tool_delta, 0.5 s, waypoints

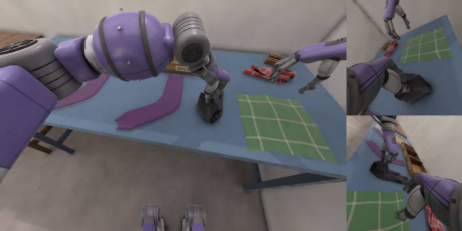R 359 233 290, 0 100 0, -75 0 66, 62, tips 15 9 124, 21 86 125, 4 86 125, -13 86 121. L 132 293 287, 0 100 0, -89 0 -45, 2, tips 16 -35 126, 22 -52 126, 4 -51 126, -13 -47 121. Base. Head 0 54. Camera 375, 0 81 59, 100 0 0

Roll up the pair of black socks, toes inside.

R500500500500500500499t500500500i499500500m500500500r500501500 L500497500489500500498t501476491i497515494m500508496r500500500 B500500500 E500500
